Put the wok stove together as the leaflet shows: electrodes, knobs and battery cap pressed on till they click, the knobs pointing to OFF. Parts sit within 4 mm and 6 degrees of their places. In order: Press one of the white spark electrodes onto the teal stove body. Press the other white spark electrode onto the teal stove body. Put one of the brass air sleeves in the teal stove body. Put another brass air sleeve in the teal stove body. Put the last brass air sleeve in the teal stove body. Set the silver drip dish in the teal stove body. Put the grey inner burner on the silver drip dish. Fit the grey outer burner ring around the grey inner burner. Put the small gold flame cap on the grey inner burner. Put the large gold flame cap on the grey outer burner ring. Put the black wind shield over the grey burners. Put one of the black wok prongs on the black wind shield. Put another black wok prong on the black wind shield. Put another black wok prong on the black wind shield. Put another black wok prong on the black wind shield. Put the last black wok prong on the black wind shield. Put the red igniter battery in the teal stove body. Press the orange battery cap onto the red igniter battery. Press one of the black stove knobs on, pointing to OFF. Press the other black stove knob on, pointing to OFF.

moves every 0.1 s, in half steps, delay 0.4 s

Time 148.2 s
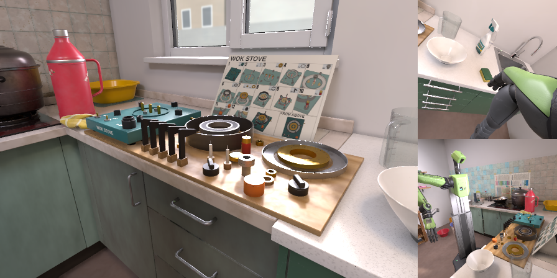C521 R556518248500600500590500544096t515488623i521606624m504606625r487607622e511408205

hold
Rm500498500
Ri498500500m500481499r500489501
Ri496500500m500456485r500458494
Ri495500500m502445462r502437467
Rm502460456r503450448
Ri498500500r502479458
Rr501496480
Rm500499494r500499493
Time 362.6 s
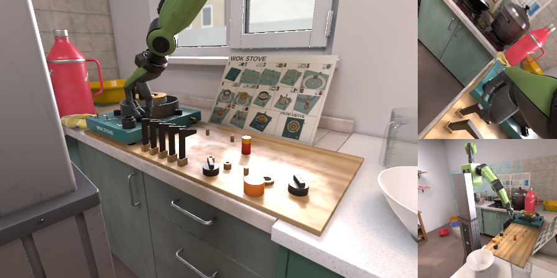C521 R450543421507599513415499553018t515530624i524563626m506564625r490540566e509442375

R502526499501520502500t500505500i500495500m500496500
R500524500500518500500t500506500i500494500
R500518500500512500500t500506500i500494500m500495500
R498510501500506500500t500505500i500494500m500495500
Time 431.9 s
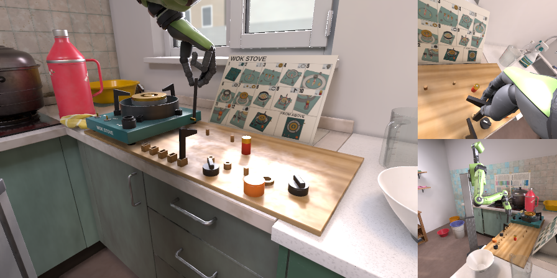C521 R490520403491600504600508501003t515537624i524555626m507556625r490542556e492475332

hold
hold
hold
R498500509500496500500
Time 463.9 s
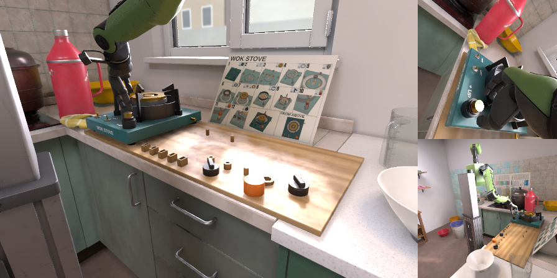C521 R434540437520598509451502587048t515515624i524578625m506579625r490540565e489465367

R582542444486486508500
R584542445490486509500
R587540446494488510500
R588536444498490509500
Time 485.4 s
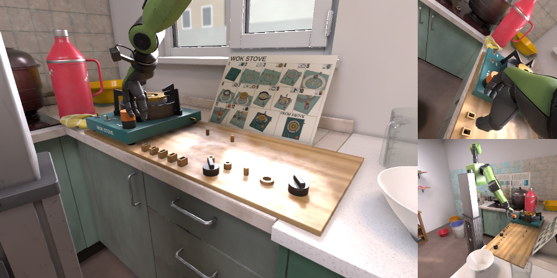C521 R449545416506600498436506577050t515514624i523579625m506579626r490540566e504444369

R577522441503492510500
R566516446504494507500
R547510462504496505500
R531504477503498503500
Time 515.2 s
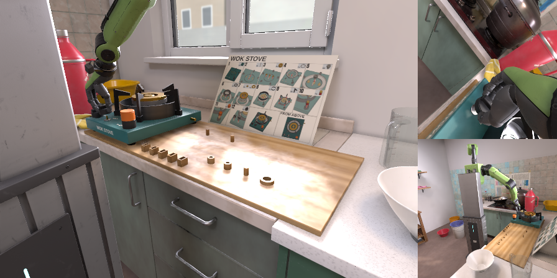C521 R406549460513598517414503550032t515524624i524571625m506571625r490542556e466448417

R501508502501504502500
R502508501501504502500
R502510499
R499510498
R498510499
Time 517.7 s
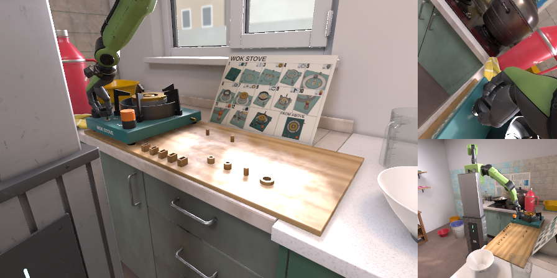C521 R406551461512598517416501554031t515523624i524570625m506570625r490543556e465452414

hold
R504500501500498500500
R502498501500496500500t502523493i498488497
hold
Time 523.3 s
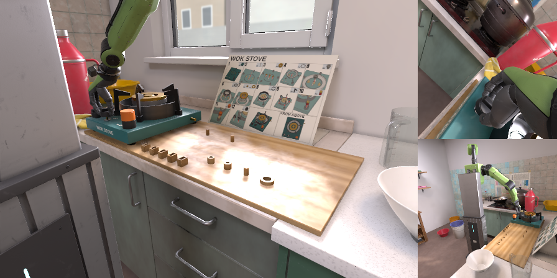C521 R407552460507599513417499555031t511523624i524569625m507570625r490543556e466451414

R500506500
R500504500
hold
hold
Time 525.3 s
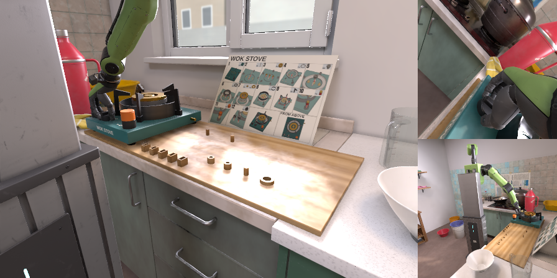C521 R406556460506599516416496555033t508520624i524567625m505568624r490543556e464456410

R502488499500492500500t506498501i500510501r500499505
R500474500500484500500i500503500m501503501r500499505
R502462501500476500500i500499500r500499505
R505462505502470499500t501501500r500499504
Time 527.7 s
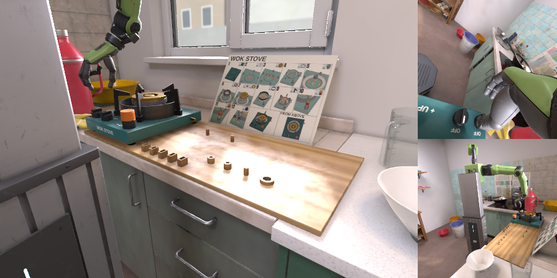C521 R406529459488599511415496447046t515516624i524577625m506577625r490540566e451418443

hold
R500498500
hold
hold
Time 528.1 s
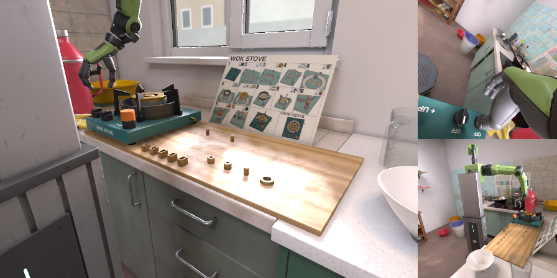C521 R406529459488599511415496447046t515516624i524577625m506577625r490540566e451418443

hold
hold
hold
hold
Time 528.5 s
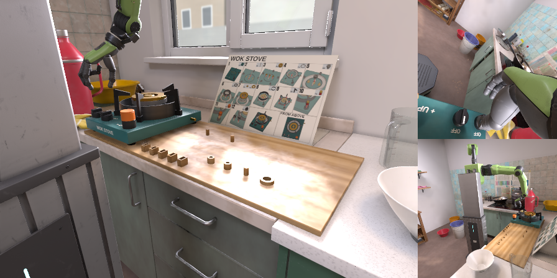C521 R406528459488599511415496447046t515516624i524577625m506577625r490540566e451418443

done
